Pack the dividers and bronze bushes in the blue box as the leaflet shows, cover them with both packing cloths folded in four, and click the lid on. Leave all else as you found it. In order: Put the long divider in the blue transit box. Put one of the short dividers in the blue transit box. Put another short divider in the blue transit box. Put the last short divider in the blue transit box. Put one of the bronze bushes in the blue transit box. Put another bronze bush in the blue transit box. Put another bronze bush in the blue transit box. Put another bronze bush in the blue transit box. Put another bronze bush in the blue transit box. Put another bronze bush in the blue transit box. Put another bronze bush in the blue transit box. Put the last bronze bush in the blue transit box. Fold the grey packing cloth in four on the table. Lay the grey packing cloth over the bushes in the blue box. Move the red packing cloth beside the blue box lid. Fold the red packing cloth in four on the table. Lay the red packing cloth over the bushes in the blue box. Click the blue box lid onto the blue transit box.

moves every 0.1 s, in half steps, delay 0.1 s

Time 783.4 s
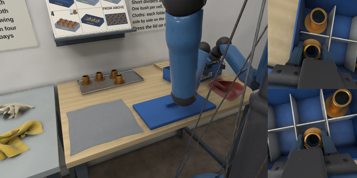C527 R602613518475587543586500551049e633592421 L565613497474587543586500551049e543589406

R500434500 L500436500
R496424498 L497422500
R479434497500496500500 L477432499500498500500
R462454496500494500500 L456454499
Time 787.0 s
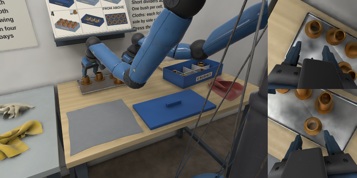C527 R476604507457587525550500587062e571559454 L425603501468587538577500564060e496576423

hold
L500498500
hold
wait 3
R503500500 L501500501
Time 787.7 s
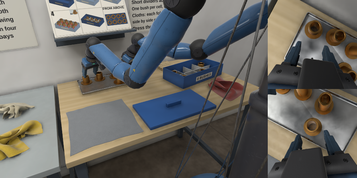C527 R476603507457587525550500587062e571559455 L425603501468587538576500564060e496576423

hold
R500500500
hold
hold
R500504500 L501504499
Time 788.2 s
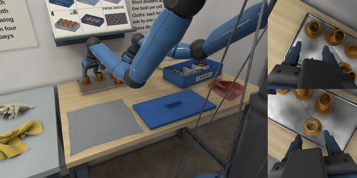C527 R476604507457587525550500587062e571559455 L425604502468587538577500564060e496576423

R501516499e501520499 L501516499e501518499
R501528499e501534499 L500528500e500532500
R500530500e501536499 L500530500e500534500
R499518501e500522500 L500518500e500522500
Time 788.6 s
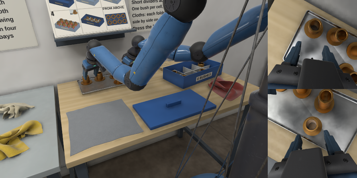C527 R476608507457587525550500587062e571564454 L425608502468587538577500564060e496581423

Re500508500
hold
hold
L500500500
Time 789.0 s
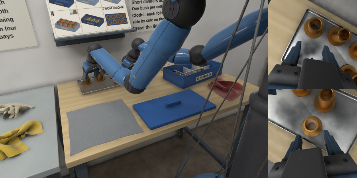C527 R476610507457587525550500587062e571565455 L425610502468587538576500564060e496582423

hold
R499502501 L497502503
R493504504 L492502509
R488504508 L485504519
